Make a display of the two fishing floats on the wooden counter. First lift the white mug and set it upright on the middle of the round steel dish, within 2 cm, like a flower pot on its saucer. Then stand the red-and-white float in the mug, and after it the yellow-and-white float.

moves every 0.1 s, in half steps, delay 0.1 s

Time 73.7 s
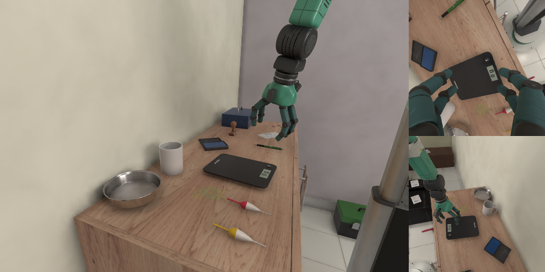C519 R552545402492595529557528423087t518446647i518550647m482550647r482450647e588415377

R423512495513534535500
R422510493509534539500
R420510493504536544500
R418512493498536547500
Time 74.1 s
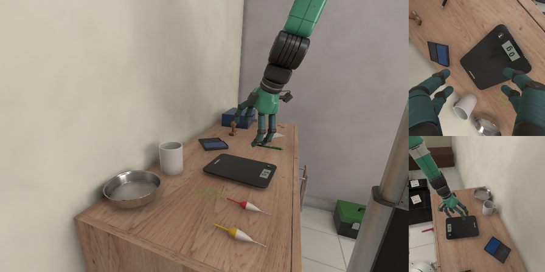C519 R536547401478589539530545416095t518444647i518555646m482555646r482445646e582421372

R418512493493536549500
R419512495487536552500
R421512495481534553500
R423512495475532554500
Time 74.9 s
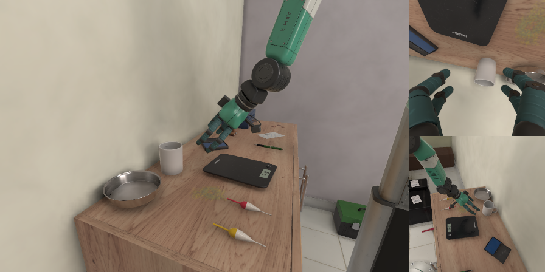C519 R504551398441573536466518408095t518444647i518555646m482555646r482445646e572435371

R429510496480510529500
R447508495488504518500
hold
hold
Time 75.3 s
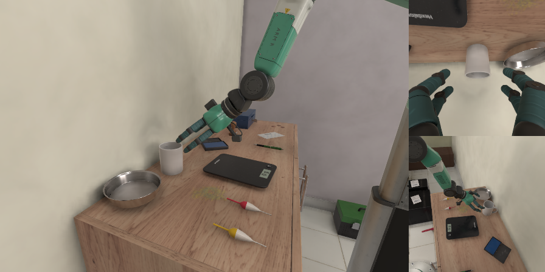C519 R492553397432566531459500409095t518444647i518555646m482555646r482445646e569443373

R500498500
hold
R496502503
R485516508
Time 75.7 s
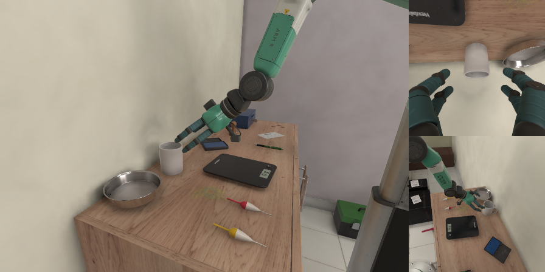C519 R491553397431566531459500409095t518444647i518555646m482555646r482445646e568444373

R472530516
R457546522502500502500
R445552526
R449552523
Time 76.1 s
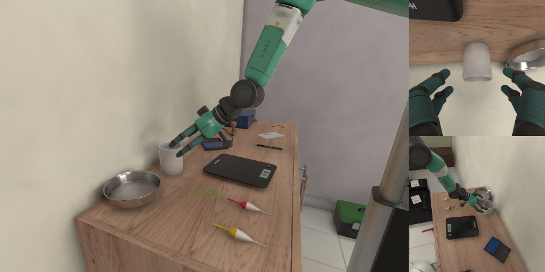C519 R485559401431565531459500409095t518444647i518555646m482555646r482445646e566450374

R456542520
R468530517
R475522511
R487514506
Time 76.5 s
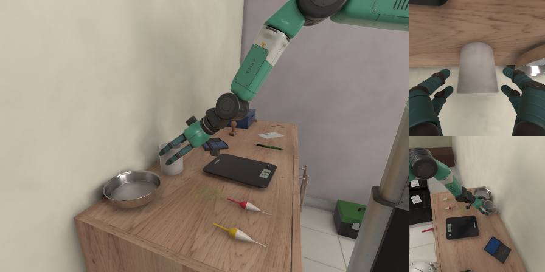C519 R477567404431565531459500409095t518444647i518555646m482555646r482445646e563463376

hold
hold
hold
Rt500508500i500494500m500494500r500505500
hold
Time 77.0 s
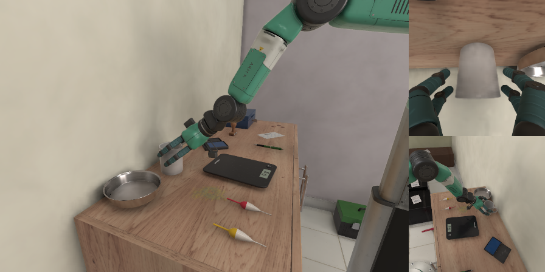C519 R476568405431565531459500409095t518444647i518555646m482555646r482445646e563466377

Rr500506500
Rt500501499i500494500m500494500r500506500
Ri500495500m500495500r500506500
Rt500500499i500495500m500495500r500506500
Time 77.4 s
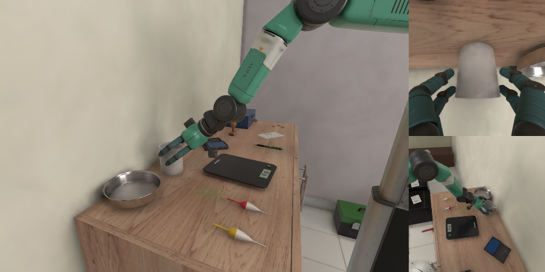C519 R476568405431565531459500409081t518451646i518548646m482548646r482452646e563466377

Rt500503500i500495500m500495500r500505500
Rt500504500i500495500m500499500r500505500
Rt500504500i500495500r500500501
Rt500504500i500495500r500500501
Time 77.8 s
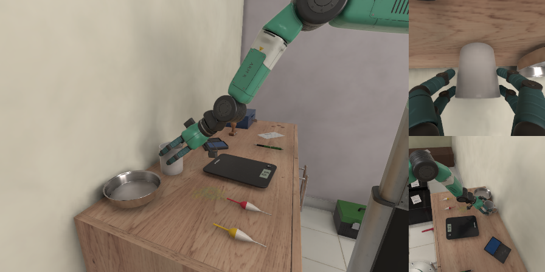C519 R476568405431565531459500409073t518454646i518543646m482546646r482455646e563466377

Rt500505500i500500501r500500501
Rt500505500i500501500r500500499
Rt500505500i500501500r500499499
Rt500500501
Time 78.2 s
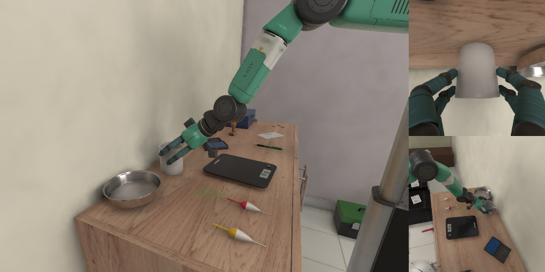C519 R476568405431565531459500409068t518459646i518543647m482546646r482454647e563466377

Rt500505500i500490499m500490500r500509500
Rt500512499i500481498m500480499r500519499
Rt500518497i500474495m500473496r500526497
Ri500476496
R500492500
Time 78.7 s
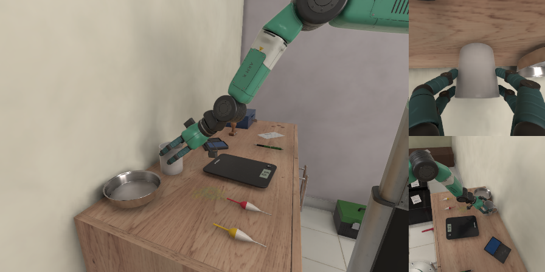C519 R476568405431565531459500409063t518461647i518540646m482544647r482455647e563466377

R500478500
R498458500
R498442500
R500434500
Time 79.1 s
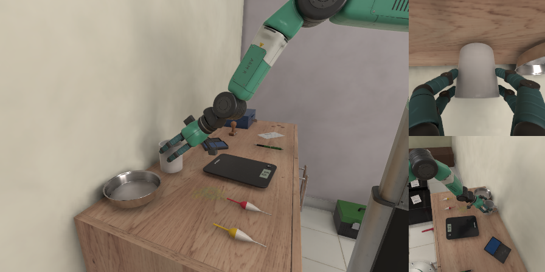C519 R476564405431565531459500409062t519461647i518539646m482544647r482455647e563463377

R500434500
R502448500
hold
R500492500
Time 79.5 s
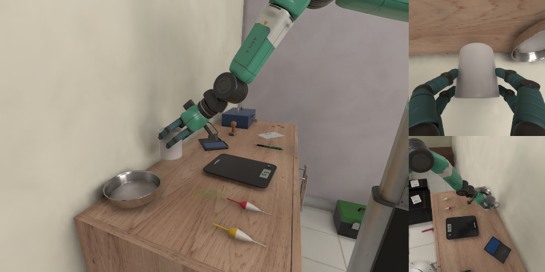C519 R476553405431565531459500409062t519461647i518539646m482544647r482455647e566453376

hold
hold
R489498475500502500500
R475496451500504500500
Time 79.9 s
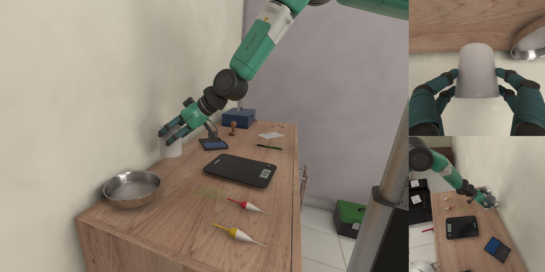C519 R476552405431565531459500409062t519461647i518539646m482544647r482455647e566452376

R459496423500506500500
R451496412500510500500
R448496402500512500500
R448498400500514502500
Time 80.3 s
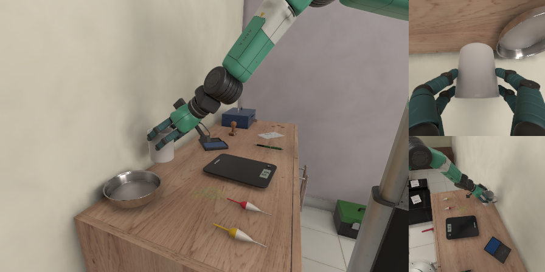C519 R469551393432565534455500411062t519461647i518539646m482543647r482455647e563456367

R451504406500512500500
R454510414500510500500
R462516429500508500500
R472518443
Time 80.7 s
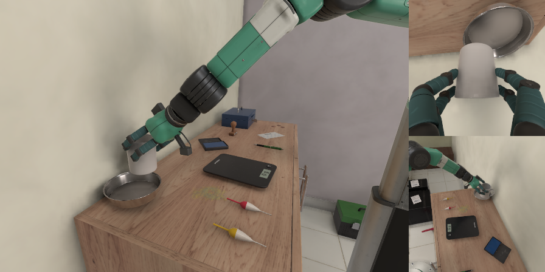C519 R459552374435565539448500415062t519461647i518539646m482543646r482455647e561467353

R483512468
hold
hold
hold
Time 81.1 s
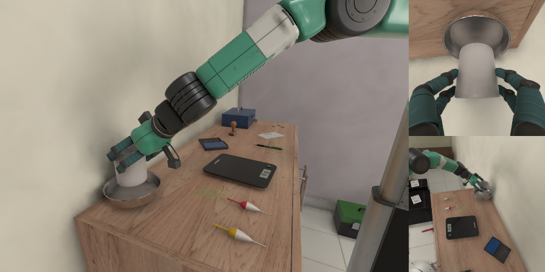C519 R455555367436565541446500416062t519461647i518539646m482543647r482455647e560476348

hold
R500498500
R500500500
R500516498
R500532498
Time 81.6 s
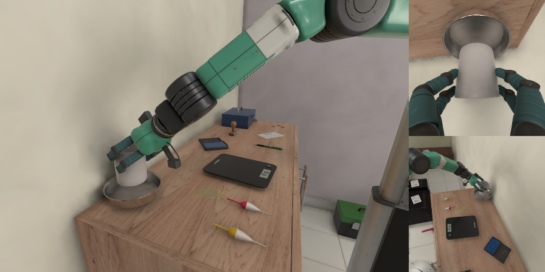C519 R455555367436565541446500416062t519461647i518539646m482543647r482455647e560476348

R500540498
R498536500
R500528500
R500520500
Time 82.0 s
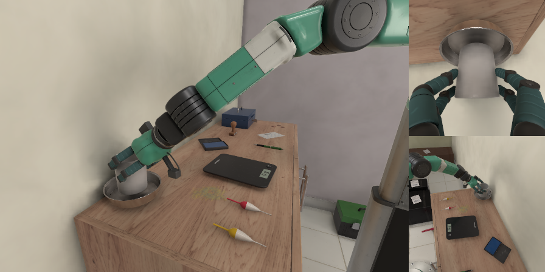C519 R455562367436565541446500416062t519461647i518539646m482543647r482455647e560482348

R500510500
hold
hold
R500502500t500508499i500489499m500487499r500513499
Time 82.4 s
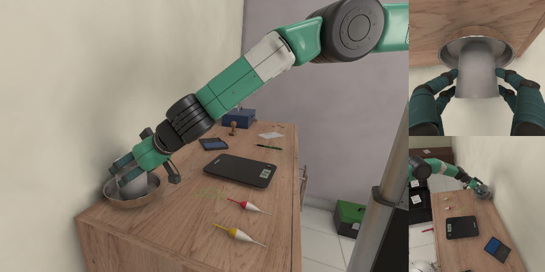C519 R455564367436565541446500416063t519461647i518540647m482544647r482455647e560485348

Rt501500500i500499500m500499500r500500501
Rt500498500i500502500m500502500r500498500
Rt500496500i500504500m500504500r500496500
Rt499488500i500512500m500510500r500490500
Rt500488500i500513500m500511500r500489500
Ri500509500m500505500r500495500
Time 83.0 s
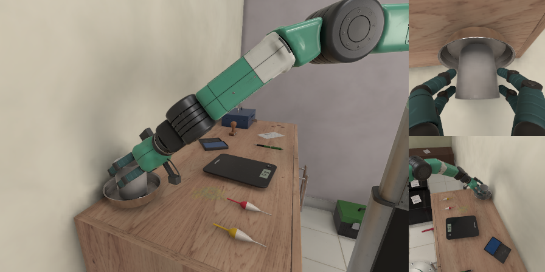C519 R455564367436565541446500416078t518452647i518547647m482551647r482448647e560486348

Rt500497500r500501500
Rm500498500
Rr500502500
R509490495
R528472482
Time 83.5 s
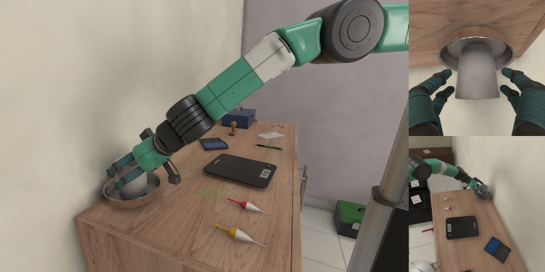C519 R455564367436565541446500416090t518447647i518553647m482553647r482447647e560486348

R544452470
R556444464
R547454471
R526474484
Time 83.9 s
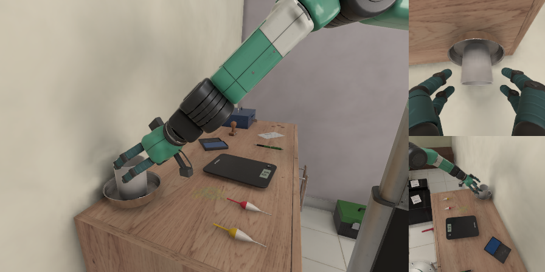C519 R463556361436565541447500415090t518447647i518553647m482553647r482447647e561470345

hold
hold
hold
R528492496501500490500t500505500i500494500m500494500r500505500
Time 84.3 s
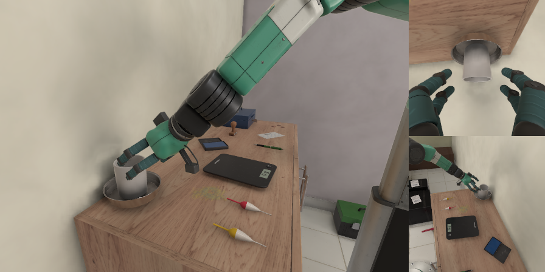C519 R465554360436565541446500416090t518447647i518553647m482553647r482447647e562464344

R554488495503500479500t500511500i500488500m500488500r500511500
R570490494504500467500t500511500m500488500r500511500
R573504500500502460500t500508500i500488500m500488500r500511500
R569514503496502456500t500504500i500488500m500488500r500511500
